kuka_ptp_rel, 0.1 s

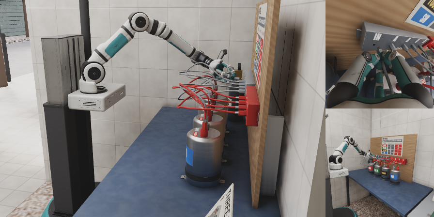R joints -32 39 86 -91 55 -119, 785 206 301, 83 -45 -32, -55 -68 -48, 10, tips 0 -7 145, 10 -2 147, 11 13 146, -10 12 146, -10 -2 147. Torso joints 605. Base. Camera 792 -1510 635, -22 93 -29, 97 23 0

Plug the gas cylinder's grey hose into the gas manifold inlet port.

PTP_REL {A1 0.01, A2 0.17, A3 -0.10, A4 -0.05, A5 -0.01, A6 0.07}
GRIP(0.1)
